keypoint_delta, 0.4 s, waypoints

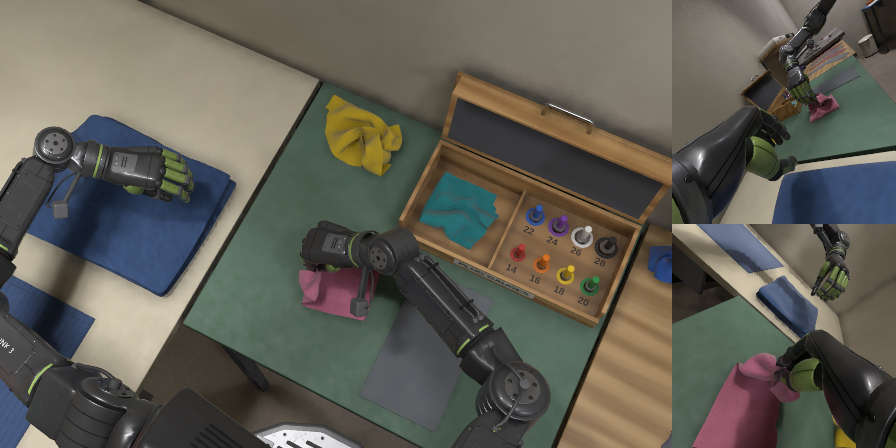R -94 1446 457, -15 99 6, -93 -16 34, 0, tips 17 42 125, 23 54 127, 4 48 126, -12 47 122, -27 49 109. L -349 1379 569, 46 89 -5, -88 46 10, 27, tips 15 -26 124, 21 -68 125, 4 -68 125, -12 -68 122, -28 -69 109. Base. Camera 2371, -4 94 35, 100 4 0

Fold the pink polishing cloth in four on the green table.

R532507490485498505486495504t504537479i496476489m502488493r500500500l500501500 L501499499503499501495503502t500500500i500501500m500500500r500500500l500500500 B500500500
